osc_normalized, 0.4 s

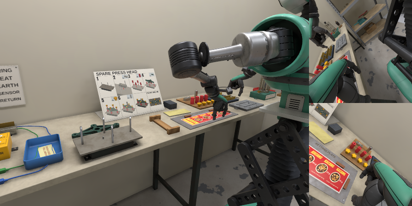R 371 -179 143, 0 -1 -100, 100 0 0, 32, tips 15 14 124, 15 79 125, 6 43 74, -10 40 66, -21 39 59. L 280 83 70, 1 0 -100, -2 100 0, 42, tips 15 -7 125, 15 -86 125, 7 -44 74, -10 -40 66, -22 -39 60. Base. Camera -264 884 424, 78 -54 -31, -56 -83 3

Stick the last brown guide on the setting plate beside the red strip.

done
